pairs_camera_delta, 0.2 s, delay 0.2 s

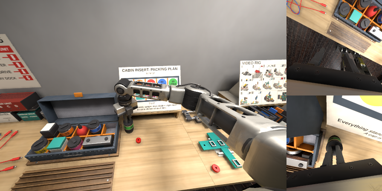R -87 134 535, 0 82 57, 81 -33 48, 11. L -428 156 185, 0 82 57, 94 -20 29, 62. Base. Head -20 34. Camera 507, 0 -82 -57

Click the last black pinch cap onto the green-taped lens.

R: position x=+0 y=+5 z=+3 grip=-11 | base forward=+0 left=+0 turn_left=+0.0
